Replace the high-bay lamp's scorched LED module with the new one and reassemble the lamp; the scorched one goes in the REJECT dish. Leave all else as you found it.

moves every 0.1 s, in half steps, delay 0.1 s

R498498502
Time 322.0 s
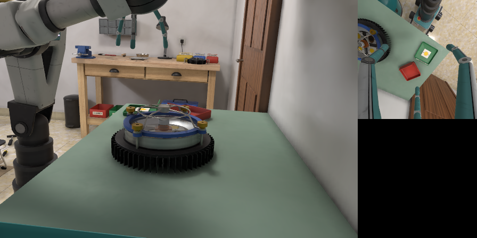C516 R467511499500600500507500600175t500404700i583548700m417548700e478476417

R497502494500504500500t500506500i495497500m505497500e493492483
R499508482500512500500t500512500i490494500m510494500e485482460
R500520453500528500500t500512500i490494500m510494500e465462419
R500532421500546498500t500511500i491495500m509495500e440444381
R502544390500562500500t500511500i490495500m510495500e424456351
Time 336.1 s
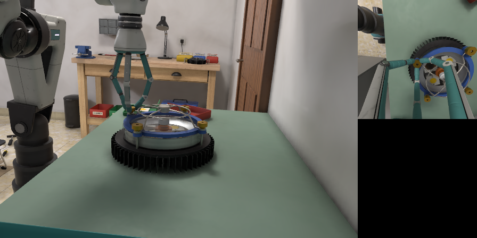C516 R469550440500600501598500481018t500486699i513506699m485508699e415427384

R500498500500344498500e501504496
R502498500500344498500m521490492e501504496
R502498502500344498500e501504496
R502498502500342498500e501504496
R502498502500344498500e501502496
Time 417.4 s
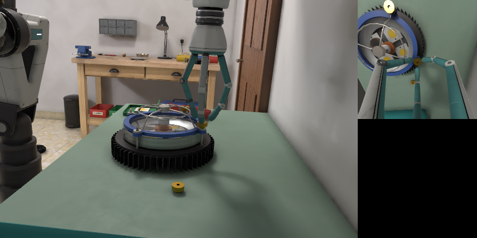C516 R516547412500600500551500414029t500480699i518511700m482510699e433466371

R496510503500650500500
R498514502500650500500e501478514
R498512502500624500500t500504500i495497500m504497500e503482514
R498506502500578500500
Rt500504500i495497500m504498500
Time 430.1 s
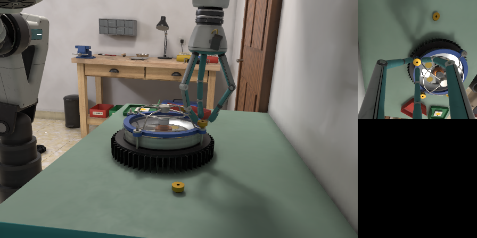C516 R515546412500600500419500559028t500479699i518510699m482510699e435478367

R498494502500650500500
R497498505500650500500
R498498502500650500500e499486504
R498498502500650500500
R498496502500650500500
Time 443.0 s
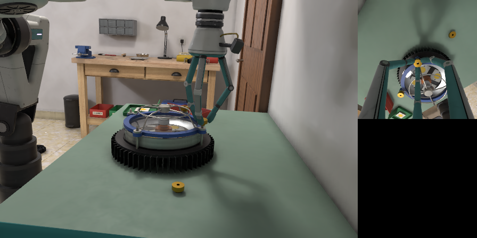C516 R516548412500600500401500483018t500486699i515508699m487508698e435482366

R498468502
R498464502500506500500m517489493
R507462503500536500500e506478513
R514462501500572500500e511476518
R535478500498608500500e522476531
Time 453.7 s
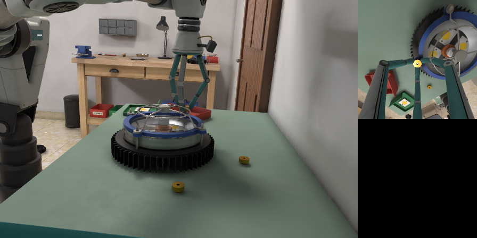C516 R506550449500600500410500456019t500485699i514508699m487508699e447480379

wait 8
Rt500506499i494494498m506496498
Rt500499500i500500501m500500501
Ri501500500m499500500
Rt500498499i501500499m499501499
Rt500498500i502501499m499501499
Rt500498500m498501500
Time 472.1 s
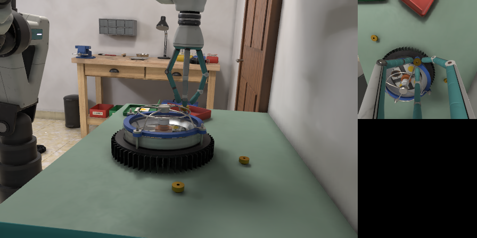C516 R506546449500600500569500427028t500479699i518511699m482510699e439452390

R498516502500650500500e492464536
R498514502500624500500t500503500i496497500m504498500e494470532
R498508500500578500500
Rt500503500m504498500
R498498502500510500500t500503501i500501500m499500500
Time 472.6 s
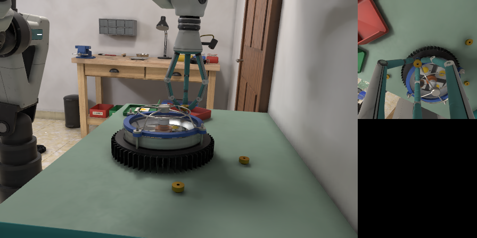C516 R506549449500600500489500401023t500482699i515508699m484510700e437446395

Rt500503501i500501500
Rt500501500i497498499m503498499
Rt500504498i491495497m510494497
Rt500505497i490494496m511493496
R498498502500474500500t500507497i489494496m512493496
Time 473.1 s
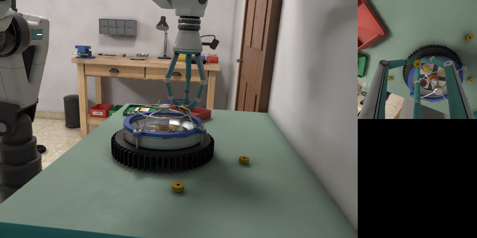C516 R506549449500600500487500401020t500484699i514508699m485508699e438446395

R498498502500426500500t500509497i487493495m514493495
R498496502500382500500t500509497i486492495m515493495e512540465
R498496502500356498500i486490495m516493495
R498496502500348498500t500509497e514546467
R498496502500346498500t500510497m517494494
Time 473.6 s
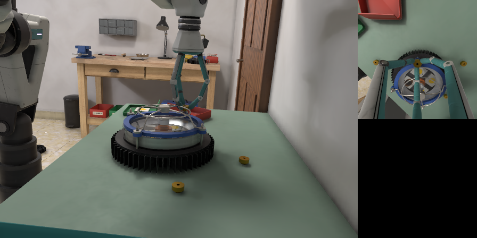C516 R506549449500600500559500419019t500485698i513508699m485507699e440453390

R498496502500346500500i486490494m518494494e513546471
R498496502500344500500t500511496i484489493m519493493
R498496502500344500500t500513495i482488492m521492492e510540478
R498496502500344500500t500514495i481488492m521491492
R498496502500346500500e507536481
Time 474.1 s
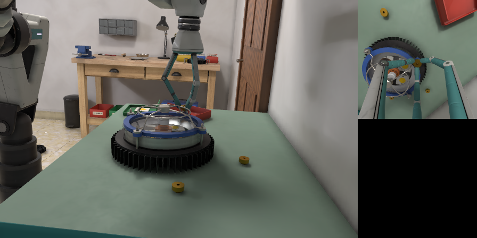C516 R506549449500600500599500517018t500485698i514507699m486507699e442461384

R498496502500346500500m521492492
R499496504500346500500e510536486
R499496504500344500500
R499496504500344498500e508532488
R498496502500344498500
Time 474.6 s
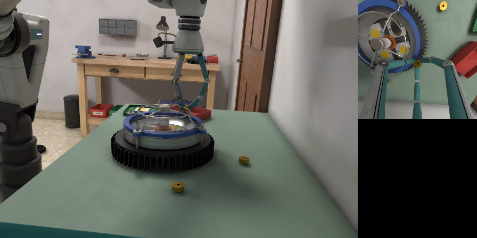C516 R506549449500600500517500598018t500485698i514507699m486507699e444469381

R498496502500346498500e506528491
R498496502500346500500
R498496502500346500500e507528493
R498496502500344500500t500513496i480487491
R496496503500344498500e507528493
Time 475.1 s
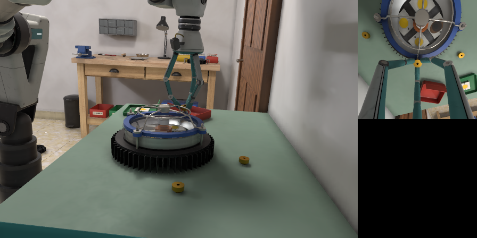C516 R506549449500600500419499559018t500485698i514507699m486507699e445475380

R496496503500344498500
R498496502500346498500e503522491
R498496502500346498500
R498496502500372500500
R498496502500418500500
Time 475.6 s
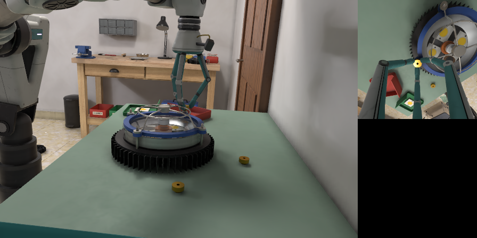C516 R506549449500600500408500460018t500485698i514507699m486508699e447480379

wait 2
Ri479488491m520490492
hold
Rt500509497i484491493m515492494
Rt500503499i495497498m505497498
Rt500499500i501500500m500501500
Rt500499500i501500500m499501500
Rt500498500i501501500m499501500
Ri501500500m499500500
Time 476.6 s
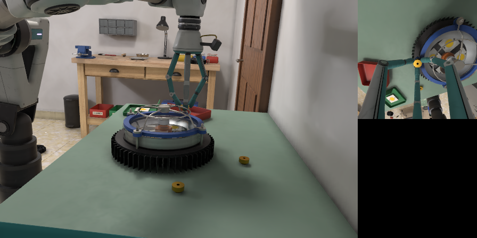C516 R506549449500600500412500452024t500482698i516508699m484509699e447481379

R498496502500502500500i501500500
R498492502500518500500
R496486503500542500500t500501500e496486501
R496484503500582500500e494478501
R496484503500614500500t500499500i501501500m499501500e490472502
R498486502500638500500t500498501i501502500e492474503
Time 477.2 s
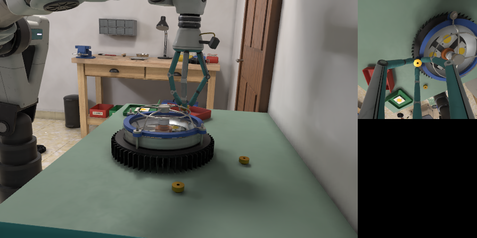C516 R506547449500600501402500479024t500483698i517508699m484509699e446477379

R498490502500646500500t500497501m499501500e495476505
R498494502500650502500m499501500e492476503
R496496503500650502500
R498498500500650502500
R498498502498650502500e496476509
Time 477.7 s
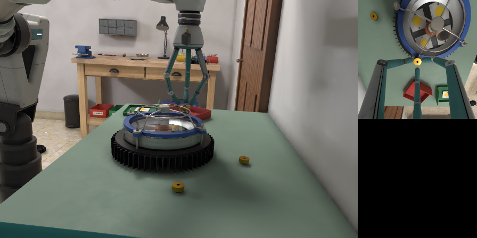C516 R506546449500600501441499581028t500480699i518510699m482510699e445472380

R498498502498650502500
R499496504498650500500e489468508
R496496503500650500500
R496498501500650500500e492470510
R498498500500648500500
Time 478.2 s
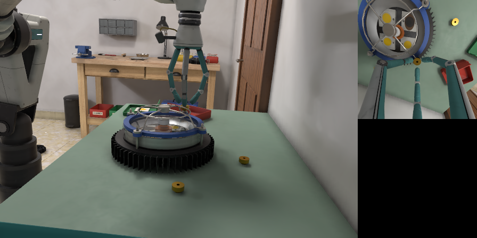C516 R506546449500600500534500594029t500480699i518510699m482510699e443466382

R498498502500648500500e490466514
R498498502500650500500
R498498502500650500500e489462518
R496496503500650502500
R498496502500650500500
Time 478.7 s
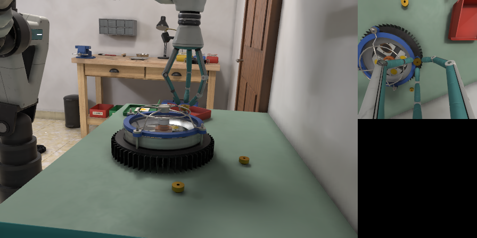C516 R506546449500600500600500505029t500480699i518510699m482510699e441458386

R498498502500650500500e490464522
R498500502500650500500
R498502502500650500500e489460528
R496506503500650500500
R498512502500650500500e499484516
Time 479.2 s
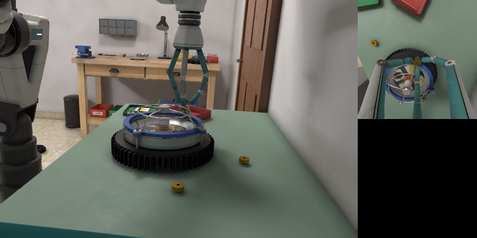C516 R506546449500600500560500420029t500480699i518510699m482510699e438450391

R498514502500642500500t500502500i498499500m502499500e501490514
R498510502500602500500t500504500i496498500m504498500e502496510
Rt500504500i496498500m504498500e501496508
R496500503500520500500t500504500i496498500m504498500
Rt500503499i495498498m505497498
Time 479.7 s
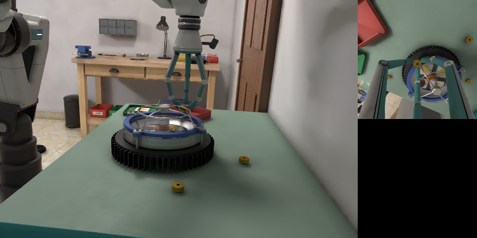C516 R506549449500600500488500401022t500483699i515509700m485510700e438447393

Rt500508497i488493495m512492495
Rt500514495i480489492m519488492
Rt500515495i480489492m519487492
R498496502500490500500
R498496502500450500500t500514495
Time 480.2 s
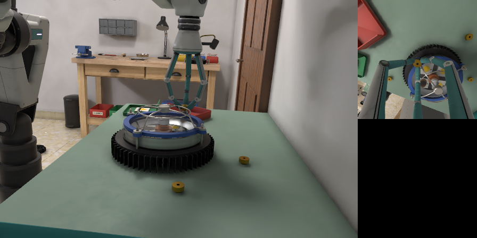C516 R506549449500600500488500401018t500485699i514508699m487509699e438448393

R498496502500402500500e512534475
R498496502500366498500i482488492
R498496502500352498500e515546469
R496496503500346498500
R498496502500346500500e514544475
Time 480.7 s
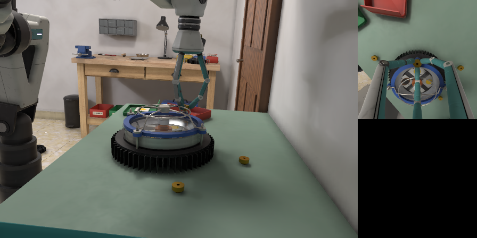C516 R506549449500600500567500426018t500485698i513509699m486508699e440455388

R498498502500344500500i483487492m520489492
R498496502500346500500e511540480
R498496502500346500500
R498496502500346500500e509538482
R498496502500344500500
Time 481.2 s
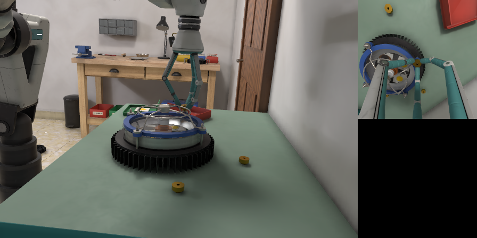C516 R506549449500600500593500538018t500484699i513508699m487508699e443464383

R498496502500344498500e507534484
R498496502500344498500
R498496502500346498500e508532488
R498496502500346500500
R498496502500346500500e506530491
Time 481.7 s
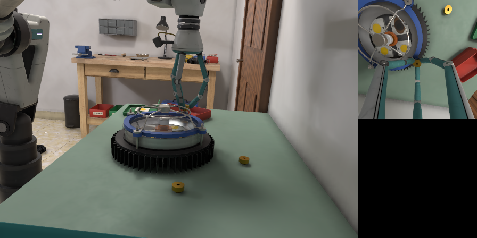C516 R506549449500600500518500598018t500484698i514507699m487508699e444470381

R498496502500344500500t500512496i486489494m515491494
R498496502500344500500t500510497i489490496m512493496e507526495
R498496502500344498500
R498494502500346498500e505526493
R498494502500346498500t500511497i486490494m512491495
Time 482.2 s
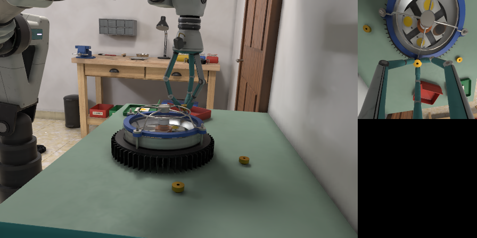C516 R506548449500600500419500559019t500484699i515506699m488509699e446476379

R498496502500346500500t500512496i483490493m514489494e505526493
R498494502500344500500t500514495i481489492m515487493
R498494502500352498500t500515495i481488492m517487493e503520495
R498496502500394498500m517487492
R498496502500442498500
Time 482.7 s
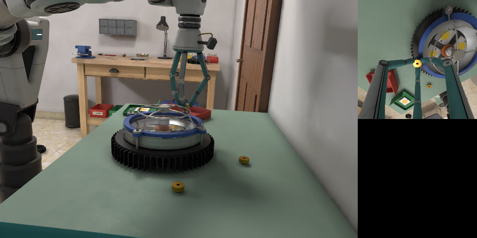C516 R506548449500600500408500460018t500485698i514507699m487509699e447480379

hold
hold
R498498502
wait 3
Rm516486493
R498498502
hold
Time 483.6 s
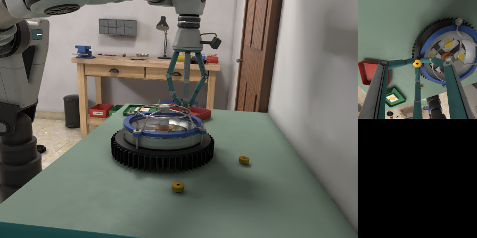C516 R506548449500600500412500452018t500484698i514507699m487508699e447481379

hold
R498488502
R498478502
R498468502
R498464500500506500500
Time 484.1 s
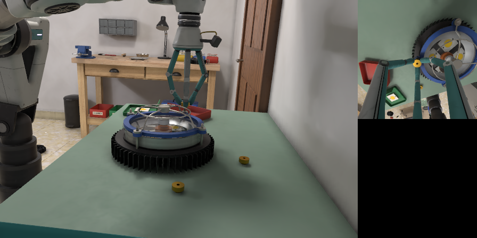C516 R506545449500600500412500452018t500484699i514507699m487508699e447480379

R504452491500530500500e494476503
R514444475500560502500e488468500
R538456438500592500500e484476491
R557480400500614502500e482494481
R574504371498624500500e484508477
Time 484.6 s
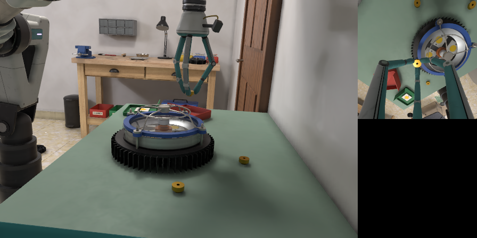C516 R511537441500600501400500495018t500484699i514507699m487508699e444475378

R582516359498626500500e491516481
R582518359498626500500e494514489
R581522361500626500500e502514498
R578536368498632500500e514520508
R572556379498636500500e518528511
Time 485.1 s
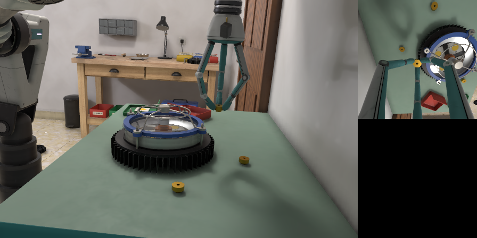C516 R529542411499600501435498576018t500484699i514507699m487508699e443477376

R553588409498640500500e519542507
R536614441498636498500e516548501
R517620469498618498500e514548497
R506608489498594498500e508540497
R500580500498560498500e506536497
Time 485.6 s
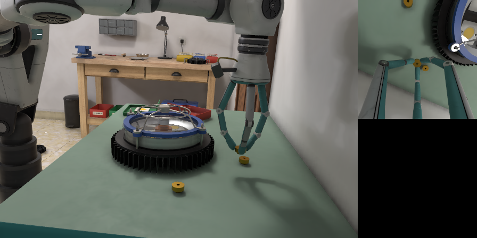C516 R537564397499600501520500598018t500484699i514507699m487508699e446486376

R496554503500532498500e506524499
R496528503e504516499
R496510503500504500500e502510502
hold
Rm516486492
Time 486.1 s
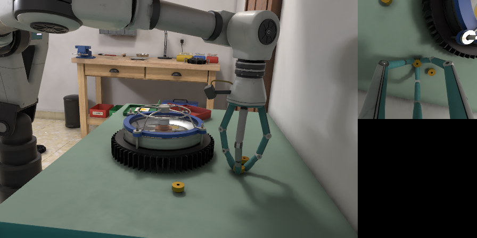C516 R536571397500600500534500594018t500484699i514507699m487508699e446488376

hold
hold
Rt500508498i491494497m508493497
R498500502500498500500t500501500i500500501m500500501
Rt500499500i501500500m499501500
Rt500498500i501501500m499501500
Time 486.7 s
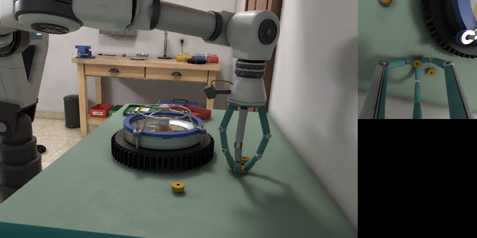C516 R536571397500600500534500594021t500483699i515508700m485509700e447488376

Ri502501499m499501499
Rt500498500i502501500m498501500
Rt500496500i504502500m496502500
Ri504502500m496502500
Rt500497500i503502500
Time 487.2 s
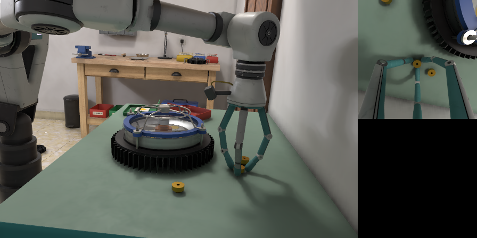C516 R536572398500600500533500594031t500478699i519510699m481511699e447489376

hold
R496494503
hold
hold
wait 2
R498480502
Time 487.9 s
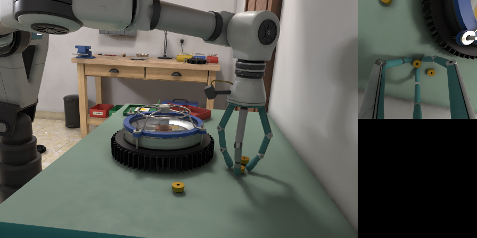C516 R536571398500600500533500594033t500477699i520511699m480512699e446488376

R498458502
R498426502
R494402503500498500500t500498500i502502500m498501500
R482380511500496500500e489450504
R464372523e479442498
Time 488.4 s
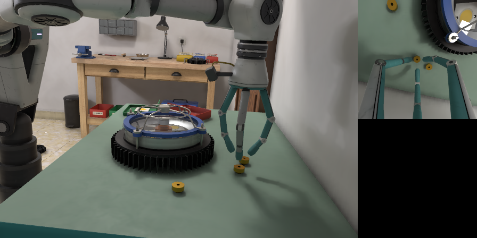C516 R536557398500600500533500595037t500475699i522513699m479513699e445483376

R431388543500494500500e464444478
R403414560
R383444574500494500500
R374462580
R371470582500496502500e446480461
